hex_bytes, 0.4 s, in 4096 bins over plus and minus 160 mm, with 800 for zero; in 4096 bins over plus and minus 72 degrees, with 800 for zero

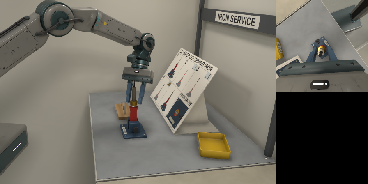R -3 372 953, -13 92 -37, -95 0 33, 37. Camera 504, 1 33 94, 100 -3 0

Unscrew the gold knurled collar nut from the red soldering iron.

8137E87F95D97F5D05A9C
